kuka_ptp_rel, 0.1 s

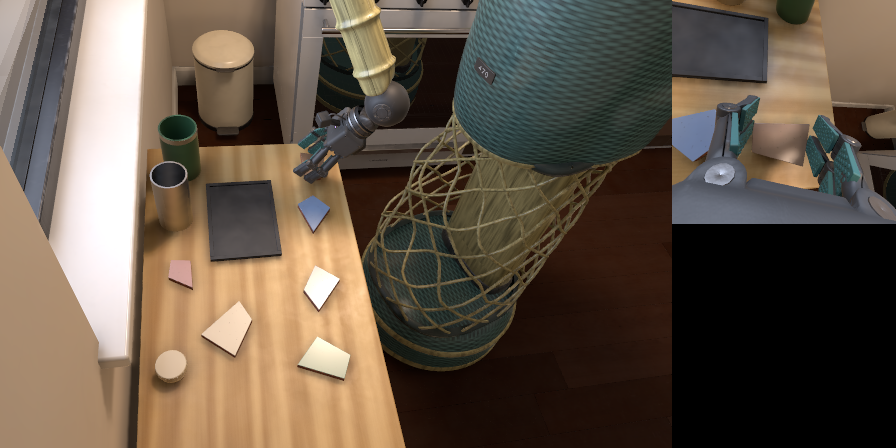R joints 123 6 38 136 64 68 161, 548 -74 50, 51 -32 -80, -52 -85 1, 71. Torso joints 674. Camera 976 651 925, -36 -49 -79, -88 45 12

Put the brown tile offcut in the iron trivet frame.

PTP_REL {A1 1.08, A2 0.99, A3 -1.02, A4 0.95, A5 -4.24, A6 -2.11, A7 -3.59}
GRIP(59.5)
SET_torso({t1 1.3})
